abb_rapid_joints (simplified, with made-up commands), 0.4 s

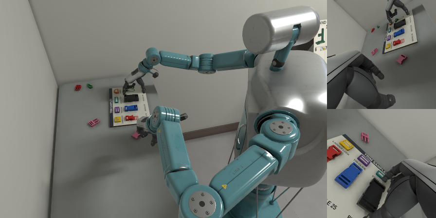R joints 68 22 -40 68 45 -68 1, 690 -182 60, 0 0 -100, 91 42 0, 60, tips 15 -4 124, 15 97 125, 6 44 74. L joints 93 59 -79 125 66 -65 39, 498 178 153, 0 0 -100, -86 51 0, 25, tips 15 -19 124, 15 -75 126, 7 -43 74. Torso joints 210. Base. Camera 301 745 852, 18 -72 -67, -97 -26 2
T_ROB_R: MoveAbsJ [67.6,22.1,-39.7,68.4,45.3,-68.3,0.6], v10, fine, tool0;
T_ROB_R: g_MoveTo 60.0;
T_ROB_R: Set_thumb [15.3,-4.5,123.7];
T_ROB_R: Set_index [15.1,97.4,124.6];
T_ROB_R: Set_middle [6.2,43.6,74.1];
T_ROB_L: MoveAbsJ [93.3,59.2,-78.8,125.2,66.0,-65.3,38.9], v10, fine, tool0;
T_ROB_L: g_MoveTo 25.3;
T_ROB_L: Set_thumb [14.7,-18.8,124.1];
T_ROB_L: Set_index [14.6,-74.9,125.6];
T_ROB_L: Set_middle [6.5,-43.3,73.8];
Set_torso [209.5];
Set_base [0.0,0.0,0.0];

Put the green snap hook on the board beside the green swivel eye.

T_ROB_R: MoveAbsJ [60.6,33.7,-37.9,99.5,48.3,-80.8,13.1], v400, fine, tool0;
T_ROB_R: g_MoveTo 57.8;
T_ROB_R: Set_thumb [15.2,-3.2,125.0];
T_ROB_R: Set_index [15.1,96.7,125.9];
T_ROB_R: Set_middle [6.3,43.7,74.2];
T_ROB_L: MoveAbsJ [93.1,59.2,-78.9,125.1,65.9,-65.2,38.9], v10, fine, tool0;
T_ROB_L: g_MoveTo 25.1;
T_ROB_L: Set_thumb [14.8,-18.5,124.1];
T_ROB_L: Set_index [14.5,-74.8,125.6];
T_ROB_L: Set_middle [6.5,-43.7,73.2];
Set_torso [210.4];
